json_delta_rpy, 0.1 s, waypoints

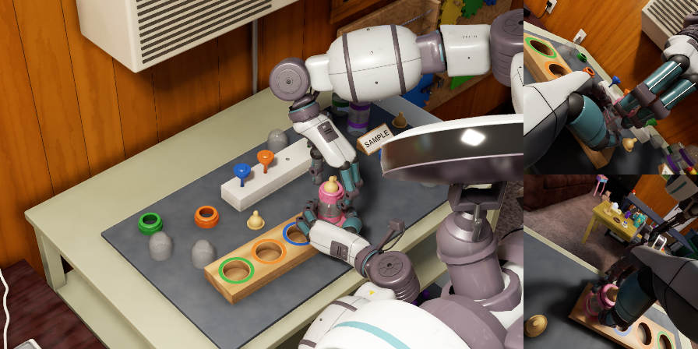R 626 -282 126, -1 1 -100, -100 2 1, 63, tips 21 16 153, 30 100 155, 6 100 154. L 622 -276 72, 70 -68 -23, -69 -72 0, 44, tips 22 -25 153, 29 -90 155, 6 -90 154. Base. Camera -217 691 1269, 56 -51 -66, -67 -74 1

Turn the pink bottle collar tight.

{"right": {"position": {"x": 1.3, "y": -1.4, "z": 1.2}, "rotation": {"roll": -0.7, "pitch": -0.2, "yaw": 4.0}, "thumb": {"thumb_x": -0.1, "thumb_y": 0.1, "thumb_z": 0.0}, "index": {"index_x": 0.0, "index_y": -0.1, "index_z": 0.0}, "middle": {"middle_x": 0.0, "middle_y": 0.8, "middle_z": 0.0}}, "left": {"position": {"x": 0.6, "y": -0.4, "z": 0.4}, "rotation": {"roll": 0.0, "pitch": 0.1, "yaw": 0.0}, "grip": 0.25, "thumb": {"thumb_x": 2.8, "thumb_y": -32.2, "thumb_z": -8.3}, "index": {"index_x": 0.0, "index_y": 22.3, "index_z": -5.5}, "middle": {"middle_x": 0.2, "middle_y": 11.4, "middle_z": -3.3}}, "base": {"forward": 0.5, "left": 0.1, "turn_left": 0.0}}
